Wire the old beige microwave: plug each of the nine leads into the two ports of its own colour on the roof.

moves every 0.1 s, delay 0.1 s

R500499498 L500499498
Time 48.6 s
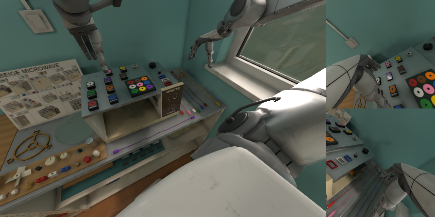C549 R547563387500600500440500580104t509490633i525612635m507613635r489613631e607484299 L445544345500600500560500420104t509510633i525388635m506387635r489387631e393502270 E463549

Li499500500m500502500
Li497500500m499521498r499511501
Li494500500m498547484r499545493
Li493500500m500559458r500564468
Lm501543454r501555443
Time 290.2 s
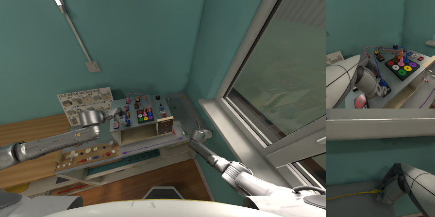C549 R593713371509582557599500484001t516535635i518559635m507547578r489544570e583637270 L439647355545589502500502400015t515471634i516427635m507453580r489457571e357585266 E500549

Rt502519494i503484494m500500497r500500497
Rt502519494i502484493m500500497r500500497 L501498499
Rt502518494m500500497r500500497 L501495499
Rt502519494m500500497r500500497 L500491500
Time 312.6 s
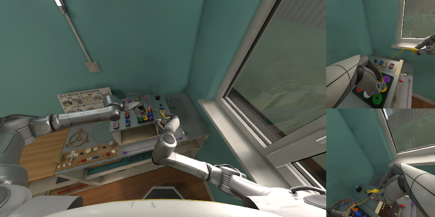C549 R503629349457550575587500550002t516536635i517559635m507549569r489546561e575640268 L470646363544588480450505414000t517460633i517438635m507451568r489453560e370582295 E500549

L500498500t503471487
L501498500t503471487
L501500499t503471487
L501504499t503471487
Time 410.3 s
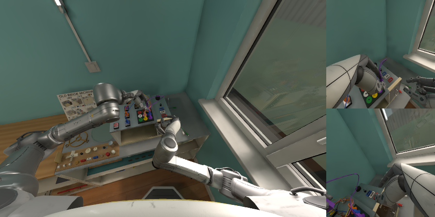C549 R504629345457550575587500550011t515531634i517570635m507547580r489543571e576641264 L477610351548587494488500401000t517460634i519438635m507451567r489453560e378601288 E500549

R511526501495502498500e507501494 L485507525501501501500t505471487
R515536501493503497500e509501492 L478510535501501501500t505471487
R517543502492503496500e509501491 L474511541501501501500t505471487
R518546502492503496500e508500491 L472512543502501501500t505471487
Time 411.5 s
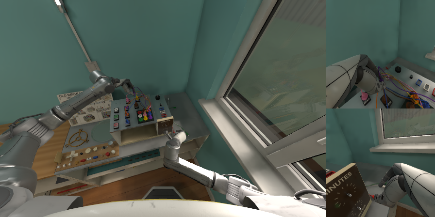C549 R524686350476578558593500538011t515531634i517570635m507547580r489543571e580641258 L444626401545589496484503401000t517460634i518438635m507451567r489453560e377589297 E500549

R511542517495502498500e488498515 L470508491501491501500t504470486
R509538516495501498500e486498516 L471505479501489501500t504470486
R507528511496501498500e488498514 L478503478500491500500t504470486
R505518507498501499500 L487502484500494500500t504470486
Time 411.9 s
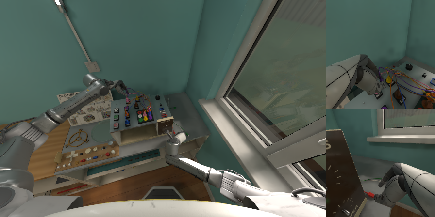C549 R528701357480582554593500535011t515531634i517570635m507547580r489543571e576641264 L432628396544590502496504400000t517460634i518438635m507451567r489453560e371591288 E500549

R503509503 L496500493t504470486
R502502501499500500500 L500500498t504470486
R501499500 Lt504470486
Lt504470486
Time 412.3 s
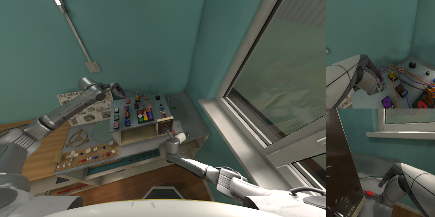C549 R529705358480583552594500535011t515531634i517570635m507547580r489543571e575641265 L430629394544590504500504400000t517460634i518438635m507451567r489453560e370592286 E500549

Lt504470486
Lt504470486
R501500500 L502500497t504470486
R500503503 L502503494t504470486
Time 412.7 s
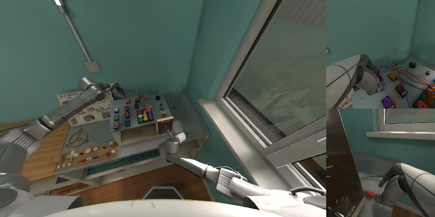C549 R529705359481583552594500535011t515531634i517570635m507547580r489543571e575641265 L430629394544590504500504400000t517460634i518438635m507451567r489453560e370592286 E500549

R498506507 L501509490t504470486
R497509510 L500517486t504470486
R497511510 L501522486t504470486
R498511508 L501525490t504470486
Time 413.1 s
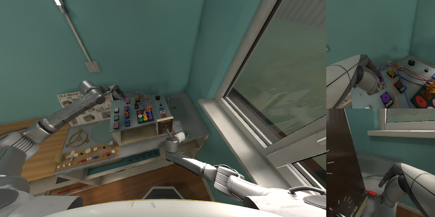C549 R528708362481583552594500535011t515531634i517570635m507547580r489543571e570640268 L430635390544590504500504400000t517460634i518438635m507451567r489453560e369596281 E500549

R498509505 L501523494t504470486
R499509503 L502520497t504470486
R501507501 L502514499t504470486
R501504500 L501510499t504470486
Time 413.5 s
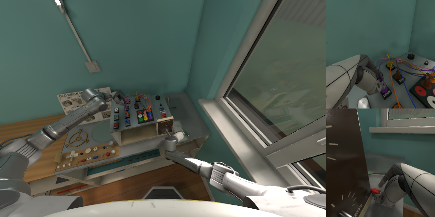C549 R527713365481583552594500535011t515531634i517570635m507547580r489543571e567640270 L430645388545589503499504400000t517460634i518438635m507451567r489453560e371600279 E500549

R500502500 L500507498t504470486
Rt500500501 L501505498t504470486
L501504499t504470486
L501503499t504470486
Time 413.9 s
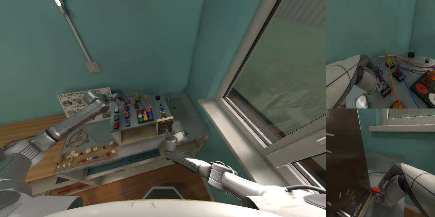C549 R527714365480583553594500535010t516532634i517570635m507547580r489543571e567640271 L430647389545589504500505400000t517459634i518438635m507451567r489453560e372601280 E500549

Lt504470486
Lt504470486
Lt504470486
Rt500503500i499498500 L501504499t504470486
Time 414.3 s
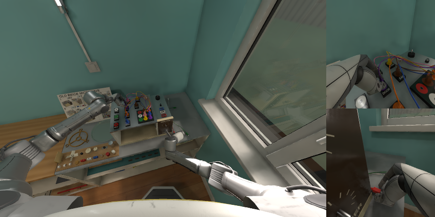C549 R526714365480583552594500535010t516533634i517570635m507547580r489543571e567640271 L430647389545589504500505400000t517459634i518438635m507451567r489453560e372601280 E500549

Rt501504500i500497500 L501507498t504470486
L501509498t504470487
Rt501505500i500496500 L501510498t504470487
Rt501505500 L501509497t504470486
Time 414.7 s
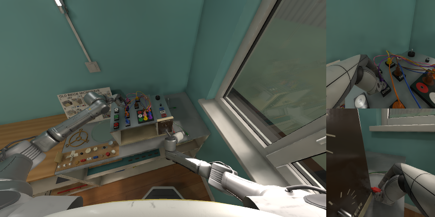C549 R526714365480583552594500535006t516535634i517567635m507547580r489543571e566640271 L430648389545589504500505400000t517459634i518438635m507451567r489453560e372602280 E500549

Rt501505500i500496500 Lt504470486
Rt501504500i501496501 L501506498t503471487
Ri501496500 L500502500t503471487
Rt500505499i500497499 L500499500t503471487
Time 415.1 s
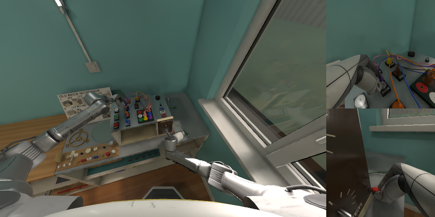C549 R526714366480583552594500535002t516538635i517564636m507547580r489543571e566640271 L430648389545589504500505400000t517459634i518438635m507451567r489453560e372602280 E500549

Rt501511496i501491496m500500497r500500498 L500497500t504470487
Rt502518493i502486494r500500497 L501496500t504470486
Rt502518493i503485494m500500496r500500497 Lt504470486
Rt502518494i503485494m500500497r500500497 Lt504470486
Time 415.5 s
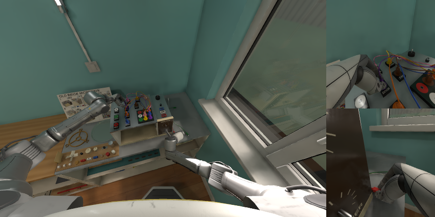C549 R526714365480583552594500535000t517540634i517563635m507548577r489543569e567640271 L430648388544590503500504400000t517460634i518438635m507451567r489453560e372601279 E500549

Rt502517494i503484494m500500497r500500497 Lt504470486
Rt501516494m500500497r500500497 Lt504470486
R502497498t502516494m500500497r500500497 Lt501484494i502515494
R502492496t502516494m500500497r500501497 Lt500499500i500501500
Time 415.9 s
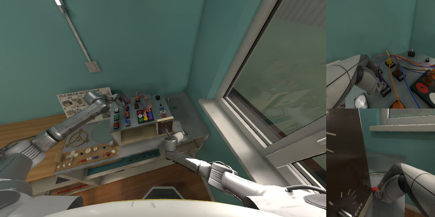C549 R527713365480583552594500535000t517540634i518563635m507548574r489543565e567640270 L430648388544590503500504400000t517460634i518438635m507451567r489453560e372601279 E500549

R503481495501499500500t501514495i501487495m500500497r500501497e514500498 L500498499t500501500i500499500
R505470493502498501500t501508497i501492497m500500497r500501497e522500495 L500499498
R509460492505496501500t501508498i501492498m500500497r500501498e530499491 L501500498t500500499i500499499
R513453494508495502500t501510497i501491497m500500497e536497489 Li500499500
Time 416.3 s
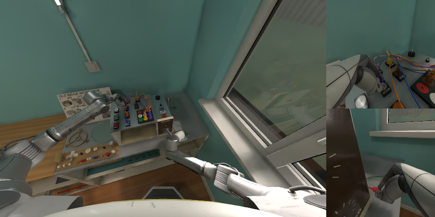C549 R528702362478581554593500538000t517540634i518563635m507548570r489545561e576640267 L430648388544590504500504400002t516462634i518436635m507451567r489453560e372601279 E500549

R515449496510493503500t501512496i501489496m500501498r500502499e541494489 L501496499t499504500i499495500m500500501
R516448496511492504500t502513496i502487495e542491489 L501490499t498511500i499490500m500500502r500502505
R517446497512491504500t502515495i503485495e542489490 L501482499t498512500i499488500m500501508
R518446497513491503500t502517494i503484494e541487491 L501473499t498510500m500501505r500501506e493486505
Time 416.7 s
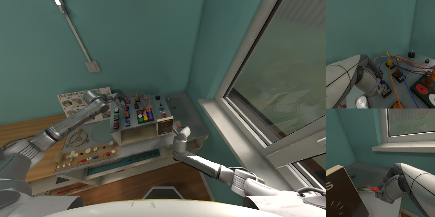C549 R534680361468571562588498548000t517540634i517563635m507549568r489547560e594636262 L430644388544589504500504400015t515471634i517427635m507452570r489455564e371600279 E500549

R517446497513492503500t502516494e539485493 L503469499t499505500m500502508r500501506e493483507
R514446498512492504500t502516495e536483495 L507470500500501500500i500500501m500500506r500501505e496485509
R511446499511492504500t502516495e531483498 L512476502499502500500i500501500r500501504e501490512
R507445501511492503500t502516495e526483502 L519482504499504500500m500500503r500501502
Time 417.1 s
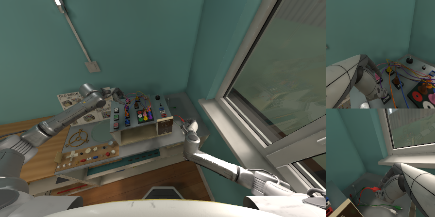C549 R539656361457558569582493557000t517541634i518563635m507549568r489547560e609630260 L432632389544590503499504400022t514476634i517423636m507453579r489456570e369594283 E500549

R503445503510492503500t502516494e521484506 L524487505500505500500
R501446505510493503500t502516494e518485509 L525490505500505500500m500500501
R498450511509494503500e512486514 L525491504499505500500
R495456520508495502500e504488522 L526490504499505499500
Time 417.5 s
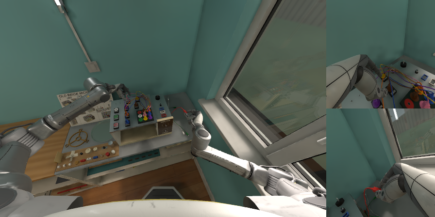C549 R539634364448547571576488564000t517541634i518563635m507549568r489547560e616623263 L442628391544590499491503400021t514476634i517423635m507453580r489457571e372592289 E500549

R492464531506496502500e497489530 L525490505500505499500
R490471541504497501500t502513496i502486495e490490537 L525491506500505500500
R488475547503498501500t501511496i501488496e485490541 L526491506500505500500
R488477548502499501500t502513495i502486495e483489541 L525491505500505499500
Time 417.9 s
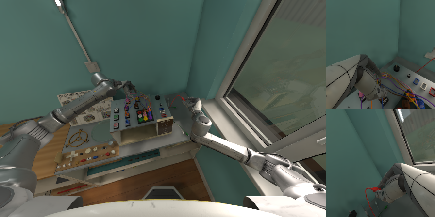C549 R535621381444542572573485566000t517540634i518563635m507549568r489547560e613619277 L453624394545589495484503401021t514476634i517423635m507453580r489457571e378591297 E500549

R488474542502499501500t502515494i502484494e484487538 L525490504499505499500
R490469534502499500500t502516494e487485534 L525490504499505500500
R492463521t502516495e491484528 L526491504500505500500
R495455507501500501500t502516495e497482523 L525494504500505499500
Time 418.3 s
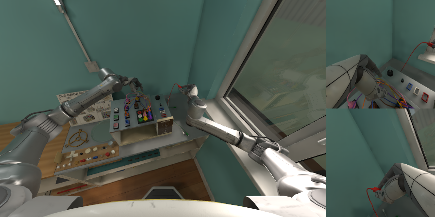C549 R530606396442539572572484567000t517541634i517563635m507549568r489547560e608613291 L465621396545589490475502403021t514476634i517423635m507453580r489457571e384590303 E500549

R496449496t502513496i503486495e501480521 L524498504500505499500
R497446491500500500500t501508498i501491497m500500499e501479520 L524503504500505500500
R497445490t501506498i501493498e500478521 L523507504500504500500
R497446491t501507498i501492498m500499500e499476522 L523508505500504500500
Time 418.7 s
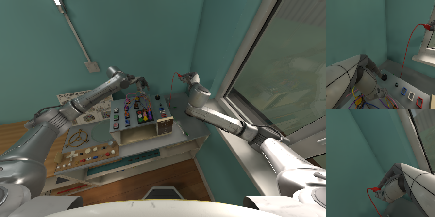C549 R528586394442539572572484567000t517540634i517563635m507549567r489547560e609604299 L474622398545589487469501405021t514476634i517423635m507453580r489457571e391590309 E500549

R496446491i501493498e497475523 L523509504500505500500
R496445491e495474523 L523508504500505499500
R497445490m500500501e494472523 L522507504500504499500
R497446489e494470522 L522508504500504500500
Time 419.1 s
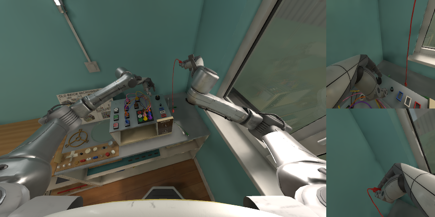C549 R527563390442539572572484567000t517540634i517564635m507548568r489547560e607593309 L484626400544588483463501407021t514476634i517423635m507453580r489457571e399591313 E500549

R496446490e492469522 L523508504500504500500
R496448491i501491497e491469521 L523508504500504500500
R497456492i501492497e493474517 L523508504500504500500
R498468494e494480512 L523507504500505499500
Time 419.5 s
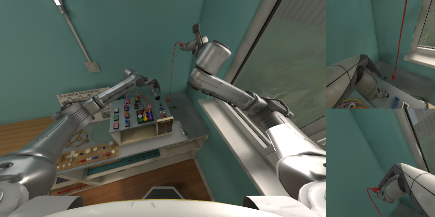C549 R525541386442539572572484567000t517540634i517563635m507548569r489547560e604580317 L495630403543588479456500410021t514476634i517423635m507453580r489457571e408591318 E500549

R499481496 L523508504500505499500
R500491497 L522508504500504500500
L518506503500503500500
L513504501500502500500
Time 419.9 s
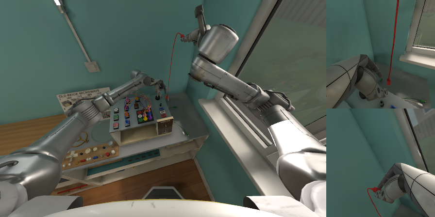C549 R525537386442539572572484567000t517540634i517563635m507548569r489547560e603577319 L502634404542587476451500413021t514476634i517423635m507453580r489457571e418590321 E500549

L507501500
hold
hold
hold
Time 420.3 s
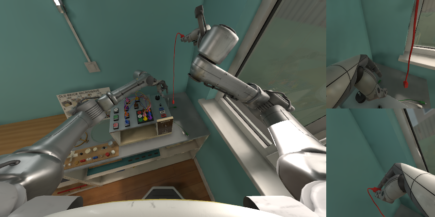C549 R525537386442539572572484567000t517540634i517563635m507548569r489547560e603577319 L504634405542587476450500413021t514476634i517423635m507453580r489457571e420590322 E500549

L500499498
hold
hold
R499499498
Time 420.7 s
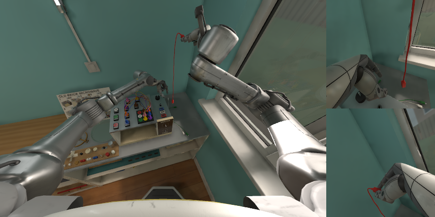C549 R525537386442539572572484567000t517540634i517563635m507548569r489547560e603577319 L504634405542587476450500413021t514476634i517423635m507453580r489457571e420590322 E500549

hold
hold
hold
hold
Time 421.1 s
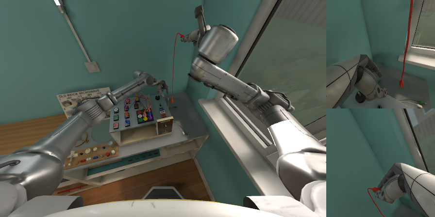C549 R525538386442539572572484567000t517540634i517563635m507548569r489547560e603577319 L504634405542587476450500413021t514476634i517423635m507453580r489457571e420590322 E500549

hold
hold
hold
hold
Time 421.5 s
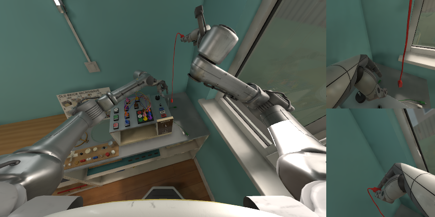C549 R525538386442539572572484567000t517540634i517563635m507548569r489547560e603577319 L504634405542587476450500413021t514476634i517423635m507453580r489457571e420590322 E500549

hold
hold
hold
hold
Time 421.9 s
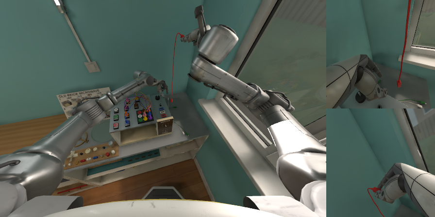C549 R525537386442539572572484567000t517540634i517563635m507548569r489547560e603577319 L504634405542587476450500413021t514476634i517423635m507453580r489457571e420590322 E500549

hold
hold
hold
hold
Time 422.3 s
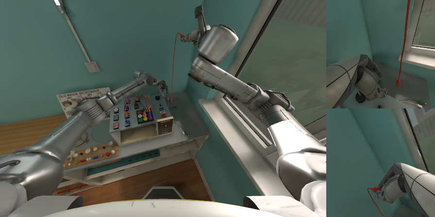C549 R525538386442539572572484567000t517540634i517563635m507548569r489547560e603577319 L504634405542587476450500413021t514476634i517423635m507453580r489457571e420590322 E500549

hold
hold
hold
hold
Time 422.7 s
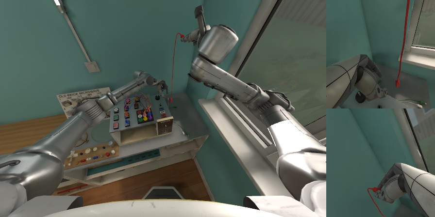C549 R525538386442539572572484567000t517540634i517563635m507548569r489547560e603577319 L504634405542587476450500413021t514476634i517423635m507453580r489457571e420590322 E500549

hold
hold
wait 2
L504502496500504500500t500497500i499501500
L508505494499507499500i500501500
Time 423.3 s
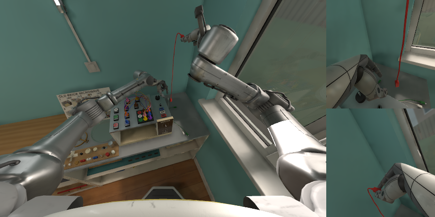C549 R525537386442539572572484567000t517540634i517563635m507548569r489547560e603577319 L504635405542587475450500414021t514476634i517423635m507453580r489457571e421590322 E500549

L514508491498511499500t501488498i501511498m500500498r500500498
L518510489498514498500t500499500i500502500m499500500r499500500
L519509487498513498500t500494499i500506499m500500499r500500499
L516506487499509499500t499505501i499496501m500500501r500500501
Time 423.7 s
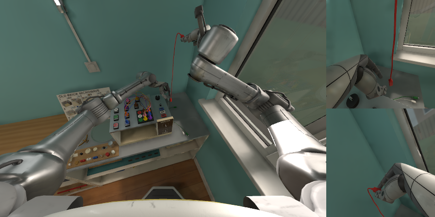C549 R525538386442539572573484567000t517540634i517563635m507548569r489547560e603577319 L511639401539586466436499424012t515469634i517429635m506453579r489457570e429589324 E500549

L511502489499505500500
L506500492
R498499498
L500499497
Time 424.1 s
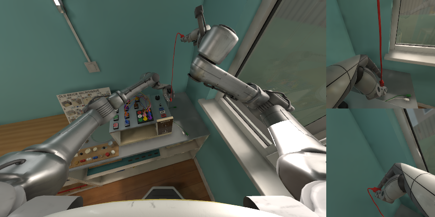C549 R525537386442539572572484567000t517540634i517563635m507548569r489547560e602577319 L515640397537585462431498428017t515473634i516426635m507453580r489457571e431590324 E500549

hold
hold
hold
hold
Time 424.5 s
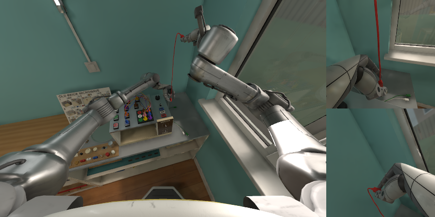C549 R525538386442539572572484567000t517540634i517563635m507548569r489547560e602577319 L515640397537585462431498428017t515473634i516426635m507453580r489457571e431590324 E500549

L498498498
L497498498
hold
hold
hold
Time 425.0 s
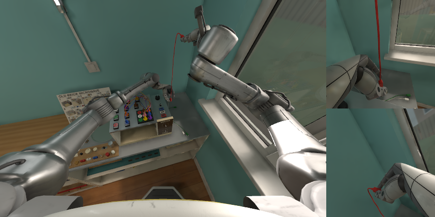C549 R525538386442539572572484567000t517540634i517563635m507548569r489547560e602577319 L515640397537585462431498428017t515473634i516426635m507453580r489457571e431590324 E500549

L499499500500500499500t501496500i500503500
L498499501500500498500t501494500i500504500
L498499500i500504500
Lt501495500i500504500
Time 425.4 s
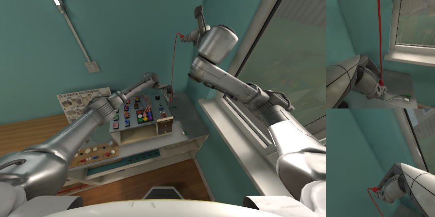C549 R525538386442539572572484567000t517540634i517563635m507548569r489547560e602577319 L515640398538584462431499428012t515469634i516428635m507453580r489457571e431590324 E500549

Lt501496500i500504500
Lt500496500i500505500
Lt500496500i500505500
Lt501496500i501505500
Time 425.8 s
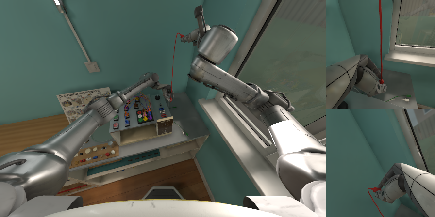C549 R525538386442539572572484567000t517540634i517563635m507548569r489547560e602577319 L515640398538584462431499428004t516464634i517433635m507453580r489457571e431590324 E500549

Lt501496500i501505500
Lt500496499i501505499
Lt501485494i502515494m500500498r500500498
Lt503474489i505525488m500500496r500500497
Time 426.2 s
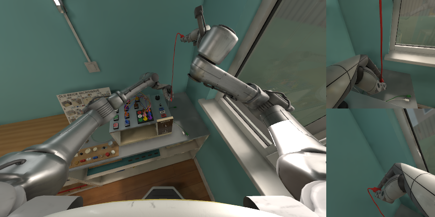C549 R525538386442539572572484567000t517540634i517563635m507548569r489547560e602577319 L515640398538584462431499428000t517462634i517437636m507453580r489457571e431590324 E500549

Lt503471486i505528486r500500497
Lt503471487m500500497r500500497
Lt503471487m500500497r500500497
Lt503472488m500500497r500500497
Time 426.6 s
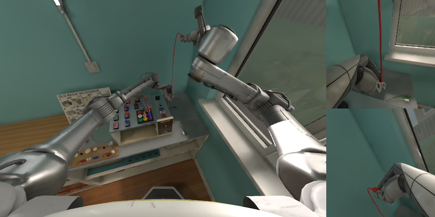C549 R525538386442539572572484567000t517540634i517563635m507548569r489547560e602577319 L515640398538584462431499428000t517460633i518438635m507453576r489457567e431590324 E500549

Lt503472487m500500497r500499497
Lt503472487m500500497r500499497
R499500498 Lt503472487m500500497r500499497
R498505494 L495497497t503472487m500500497r500499497
